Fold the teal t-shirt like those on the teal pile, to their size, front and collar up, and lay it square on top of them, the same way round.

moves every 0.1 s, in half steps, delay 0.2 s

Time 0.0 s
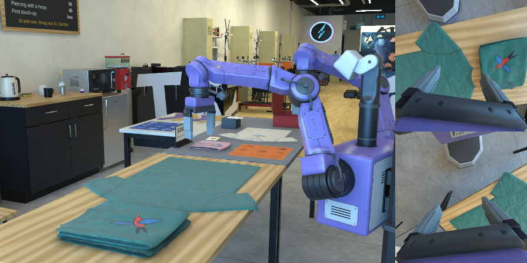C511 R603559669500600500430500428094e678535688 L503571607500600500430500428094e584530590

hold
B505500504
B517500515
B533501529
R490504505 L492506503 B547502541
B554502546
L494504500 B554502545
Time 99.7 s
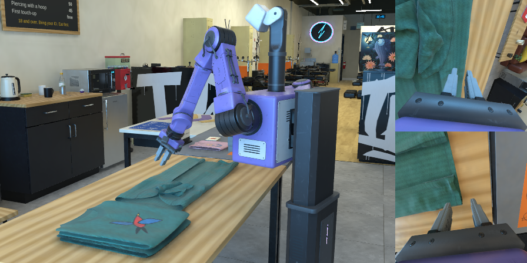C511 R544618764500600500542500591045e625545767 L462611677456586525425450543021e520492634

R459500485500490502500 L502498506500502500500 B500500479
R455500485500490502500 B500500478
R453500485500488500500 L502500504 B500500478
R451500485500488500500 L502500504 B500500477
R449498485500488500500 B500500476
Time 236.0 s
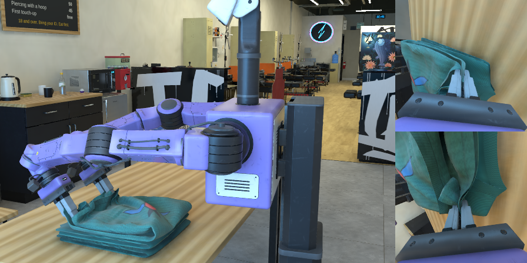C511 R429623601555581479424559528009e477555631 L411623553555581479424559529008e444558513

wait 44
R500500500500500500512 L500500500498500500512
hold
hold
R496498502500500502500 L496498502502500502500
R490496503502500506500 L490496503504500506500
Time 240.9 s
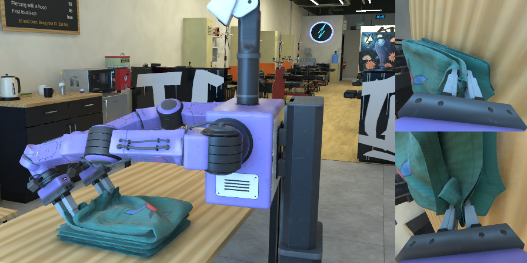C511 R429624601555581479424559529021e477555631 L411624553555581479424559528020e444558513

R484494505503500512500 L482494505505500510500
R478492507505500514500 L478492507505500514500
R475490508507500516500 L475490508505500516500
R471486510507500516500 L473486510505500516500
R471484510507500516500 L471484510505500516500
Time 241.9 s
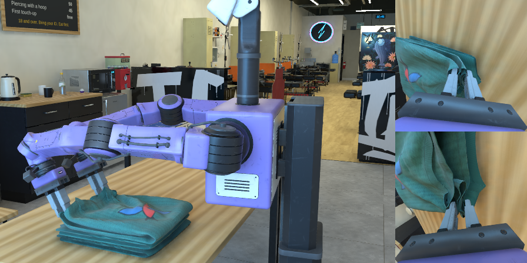C511 R421619604541590484416544532021e478551632 L403619556541590484416544531021e444554513

R479464509507500516500 L479466509505500516500
R482462507507500514500 L483462509505500514500e499476480
R488462505505500514500 L488462505505500514500
R492462503505500512500 L492462503505500512500
R494462502503500512500 L494462502505500512500
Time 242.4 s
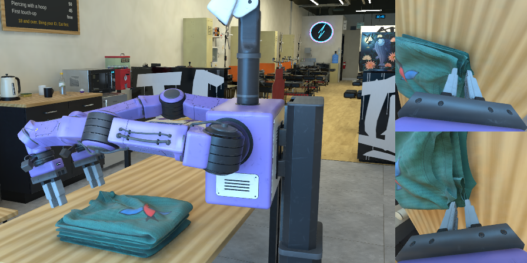C511 R416613606531594488412533533021e479546634 L398613558531594488412533533020e444549511

R496462502503500510500 L498464504505500510500
R498466502503500510500 L498464502503500510500
R498468500503500508500 L498468502503500508500
R500470500503500508500 L498470500501500508500
R500472500 L498474500502500506500
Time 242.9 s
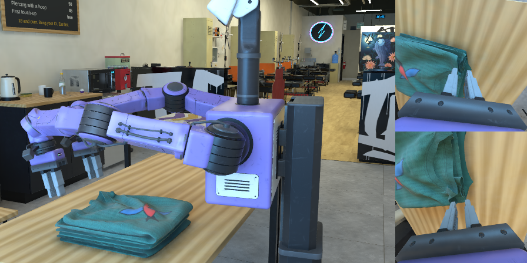C511 R415606606523597491409525534021e481541637 L397605559523597491409525534020e444543505

R500480500502500504500 L500480500502500504500
R500488500 L500488500
hold
hold
hold
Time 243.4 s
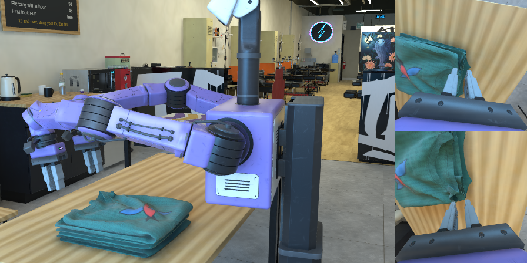C511 R415601606520598492409521534021e482537639 L397601559520598492409521534020e444539503

R506504498500500502526 L506504498500500502527
R514508497502500504500 L514508495502500504500
R520512495502500506500 L520512493502500506500
R526512494504500506500 L527514492504500506500
R529514492503500508500 L529516492504500506500
R531516492503500508500 L531518492503500508500
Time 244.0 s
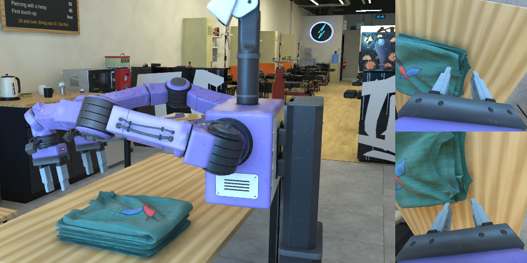C511 R417602606518598493408520535047e484537641 L399602558518598493408520534047e444538500

R533516490501500508500 L533518490503500508500e501496456
R533516490501500508500 L533520490503500508500
R531516492501500508500 L531518490503500508500
R529516492504500506500 L529516492503500508500
R527514492504500506500 L526514494
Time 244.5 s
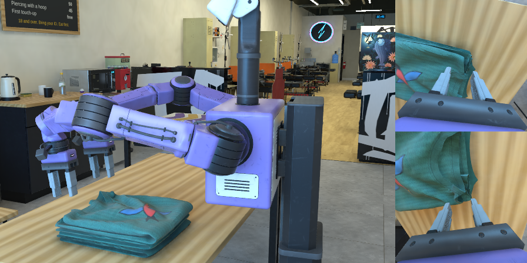C511 R423605604513599495407514535047e487536648 L405606556513599495407514535047e444537491

R524512494502500506500 L524514494502500504500
R516508495
L508506497502502502500
R504502498
hold
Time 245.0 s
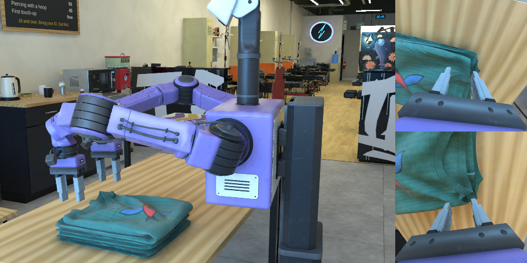C511 R428608603508600497407509535047e490535652 L410609555509600497407509535047e445536485

L500500500500500500500
hold
R502502502502500500500 L500502500
R502508506502500502500 L496508498500500504500
R501516510504500506500 L490514493502500506500
R501522512503500508500 L489520491501500508500
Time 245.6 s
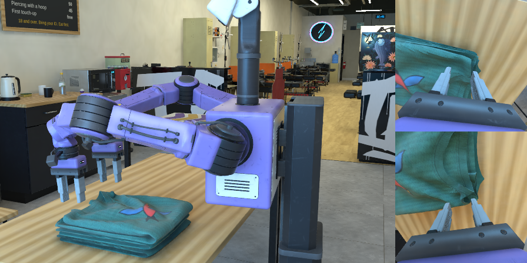C511 R428608603508600497407508535047e490535652 L410609555508600497407508535047e445536485

R501526512503500508500 L488524493503498508500
R501528512503500508500 L488528493501500508500
R501532510 L490530495502500506500
R502534506502500504500 L494532498502500504500e496520494
R502534504 L496532498502500504500
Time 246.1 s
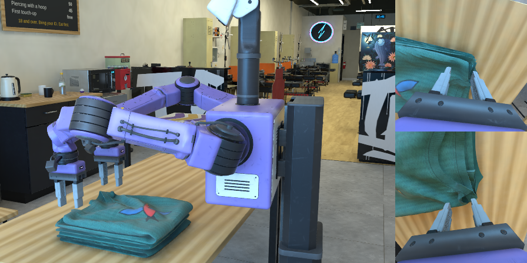C511 R429613605503600499406503535047e491537654 L408613553503600498406504535047e445537483

R500534502502500502500 L498532500
R500532502 L498532500
R500532500 L500530500
R500530500500500502500 L500528500
R500528500 L500526500500500502500
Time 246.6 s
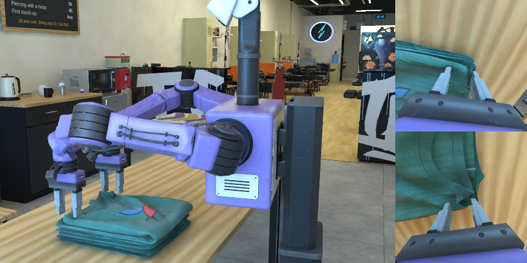C511 R429619606501600500406501535047e491540655 L407619553501600499406501535047e444541483

R500520500 L500520500
R500512500
hold
hold
hold
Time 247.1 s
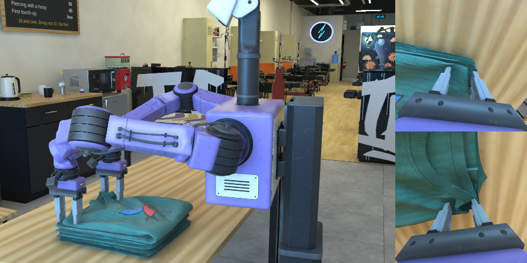C511 R429624606501600500406500535047e490542655 L407624553500600499406500535047e444542483

hold
hold
L500502500
R500502500
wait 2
L500502500
hold
R500502500
L500502500
hold
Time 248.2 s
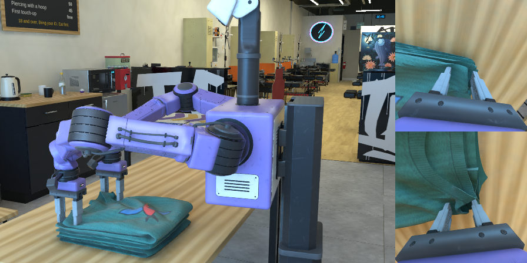C511 R429625606500600500406500535047e490542655 L407625553500600499406500535047e444543483

L500504500
hold
R500502500
hold
hold
hold
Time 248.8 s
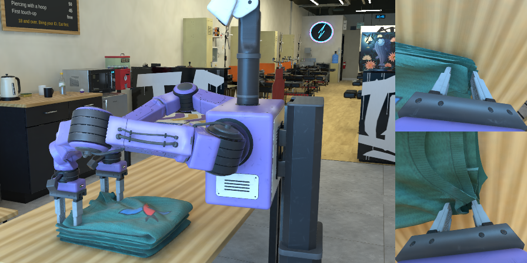C511 R429625606500600500406500535047e490542655 L407625553500600499406500535047e444543483

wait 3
R502502500500502502496 L502502498502500500496
R504504498 L506504498
R508504497500500502496 L508506497502500500496
R508504497500500500496 L512504495
R510502497500500500496 L513502493502500500496
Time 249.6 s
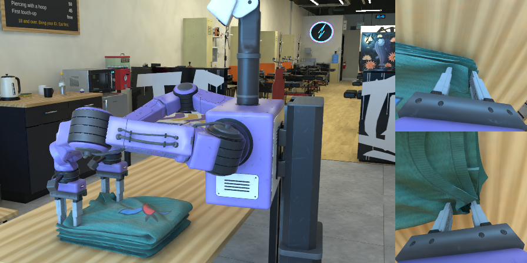C511 R429626605500600500407500536041e490543655 L407626553500600500406500535040e444543483

R510502497500500500496 L514502493
R510500497500500500496 L512502495500500500496
R508500497500500500496
R506500498500500500496 L504500498500500500496
R502502498500500500496
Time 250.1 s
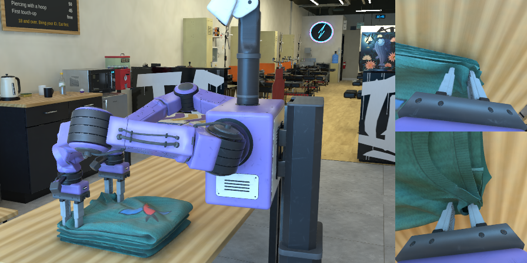C511 R431626605500600500407500536031e491542656 L410626552500600501406500535032e444542481

R500500498500500500496 L500500500500500500496
R500500498500500500496
R500500500500500500496 L500500500500500500496
R500500500500500500496
R500500500500500500496 L500500500500500500496
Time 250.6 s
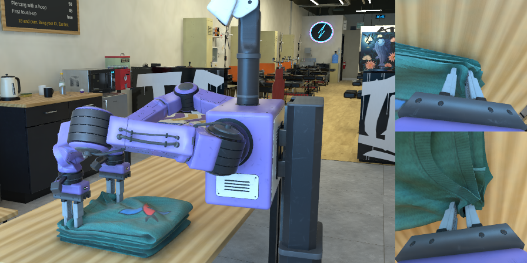C511 R431626604500600500407500536021e491542656 L410626552500600500407500535020e444542480

R500500500500500500496
R500500500500500500496 L500500500500500500496
R500500500500500500496
R500500500500500500496 L500500500500500500497
hold
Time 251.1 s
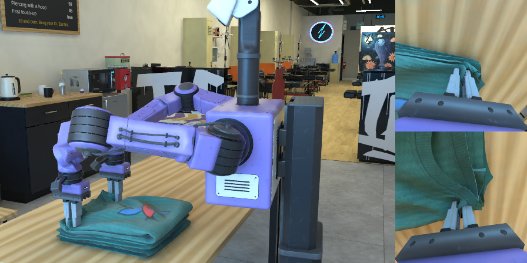C511 R431626604500600500407499536011e491542656 L410626552500600500407500535013e444542480

R500500500500500500497 L500500500500500500497
hold
L500500500500500500497
hold
hold
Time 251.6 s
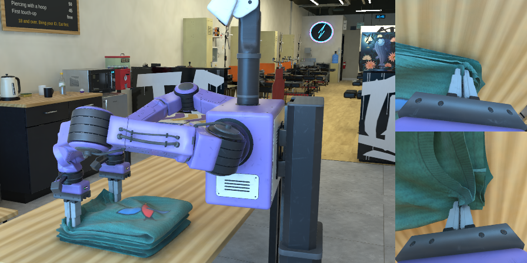C511 R431626604500600500407499536006e491542656 L410626552500600500407500535006e444542480

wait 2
L500502500500500500506
hold
R500500500 L498500500
R500496500498500498500 L498496500
R500492502 L498492500498500498500
R498488502498500496500 L498488500498500496500
R498488502498500494500 L496488502498500494500
R496488502496500494500 L494488502498500494500
R494490504497500492500 L494490500497500492500
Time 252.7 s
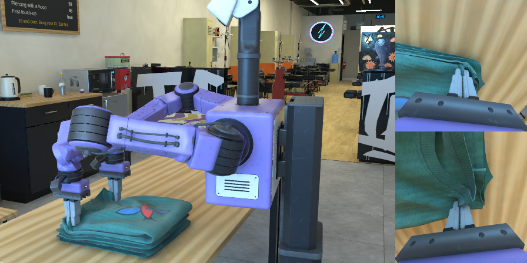C511 R431625605501600500407501536006e491542656 L410625551501600500406501535006e444542481

R494492504497500492500 L492492499497500492500
R494494506497500490500 L492494499497500492500
R494496506497500490500 L490496499497500490500
R491496507495500490500 L488498499497500490500
R491498507495498488500 L488498499495500488500
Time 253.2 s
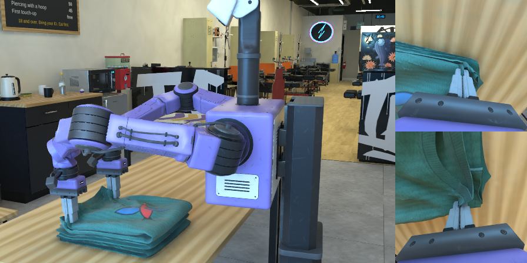C511 R430623605506600497407507536006e490542655 L409623552506600498407507535006e444542483

R489498509495500488500 L486498499495500488500
R489498509495500488500 L486498499495500488500
R489498509497500488500 L486500497497500488500
R489498509497500490500 L488500497497500490500
R494500506499500492500 L490500497
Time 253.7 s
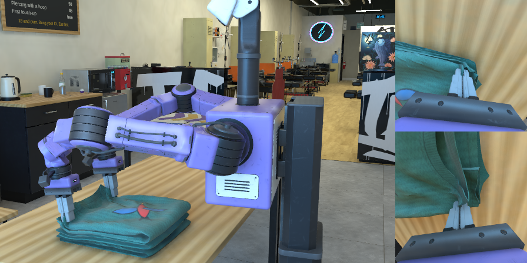C511 R429623607514599494408516535006e488543653 L406623551515599495408516535006e443543488

R496500504498500496500 L494500500498500496500
hold
L500500500
hold
hold
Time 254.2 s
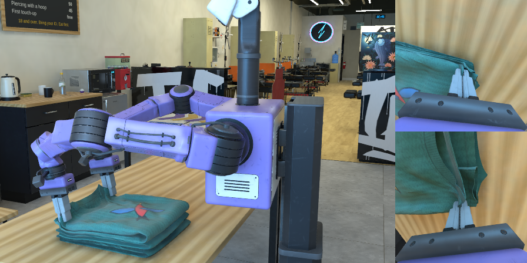C511 R427622608519598492409521535006e487544651 L405623551520598493409521535006e443545491

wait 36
R500500500500500500514 L500500500500500500515
hold
hold
hold
hold
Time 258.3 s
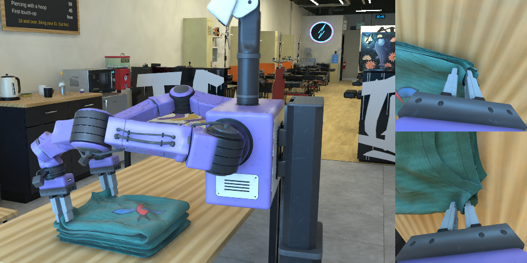C511 R427622608519598492409521535020e487544651 L405623551520598493409521535021e443545491

R496500502500500498500 L494498502498500500500
R488498505 L488498505498500498500
R479496509 L480496507
R475494512500500498500 L475494508498500498500
R471490512 L471490510
R469488514 L467486512
R469482514 L467482512500500502500
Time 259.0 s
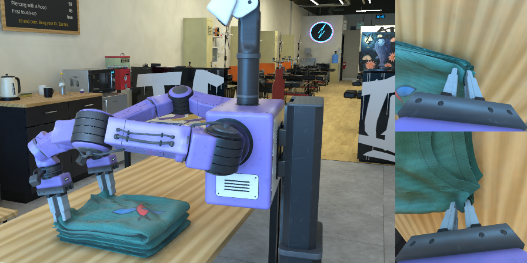C511 R424622609520598492409522535020e486545649 L402622552521598492409522534021e442546494

R469478514502500502500 L469478512
R473472512502500504500 L473474510502500504500
R477468511502500506500 L479468509502500506500e501494508
R484460507502500506500 L484460507504500506500e500492500
R488456505502500506500 L486454505503500508500
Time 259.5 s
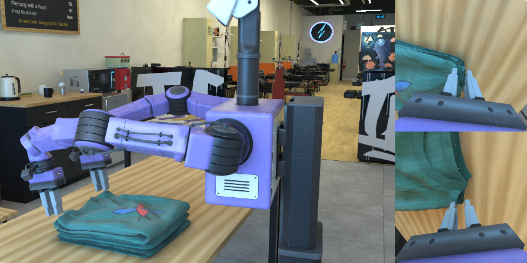C511 R418619612520598493409522535020e484545645 L396619554520598492409522534021e443546501

R490452503503500508500 L490450503
R494450502503500508500 L494450502501500508500
R498450500503500508500 L500448502501500508500
R504448498504500506500 L506450500503500508500
R508448495504500506500 L510448499504500506500
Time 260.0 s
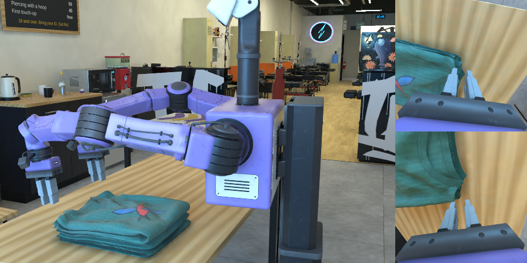C511 R415610613515599494408516535020e485540645 L393610555515599494408517535021e443543500

R511448493502500506500 L512450497504500506500
R515450491501500508500 L516450495502500506500
R517452491501500508500 L518450495502500506500
R517452489504500506500 L520452495502500506500
R517454489504500506500 L520454495504500506500e510474469
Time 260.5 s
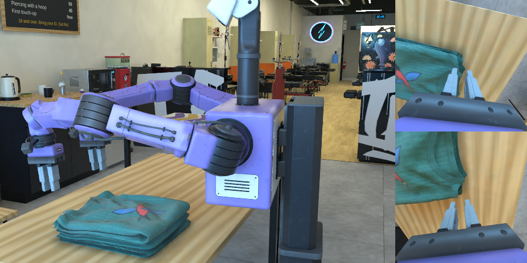C511 R417600612511599496407511535020e488534647 L395600555510599496407511535021e444536495

R517456487 L520458493504500506500e510476469
R519460487502500506500 L520460493504500506500e510478471
R521462487502500506500 L520462493502500506500e510478475
R521464489 L522462495
R521464487502500504500 L524464494502500504500
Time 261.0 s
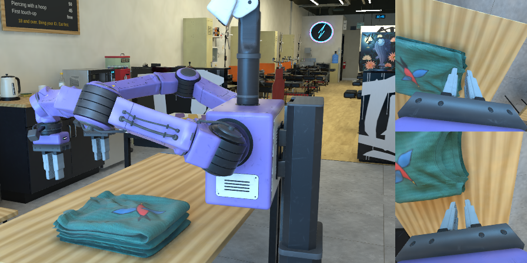C511 R420591610506600498407506535020e491528649 L399591554506600498407506535021e447530489

R521468487502500504500 L524466494502500504500
R521470487502500504500 L525470492502500504500
R521474487502500504500 L522472493502500504500
R521476487 L522476493
R519478489502500502500 L520478495502500502500
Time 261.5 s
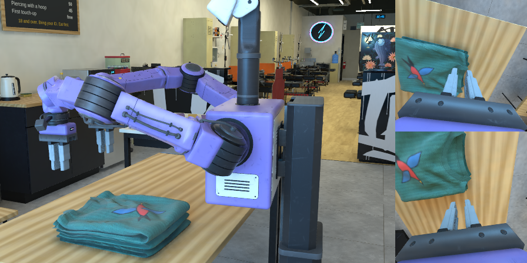C511 R424584607502600499407502535020e495524651 L403584553502600499406502535021e449526484

R514484493 L516486495500500502500
R508490495500500502500
L504496498
hold
hold
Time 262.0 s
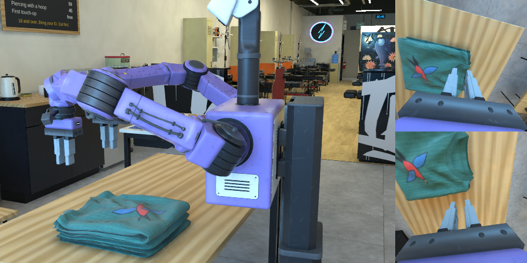C511 R428580605500600500406500535020e497522652 L407580552500600500406500535021e451523481

R500500500
R504498498500500500540 L504498498500500500540
R514490497500500498540 L514490493500500498540
R526482494500500498540 L527482488500500498540
R539474491500500498540 L539474485500500498540
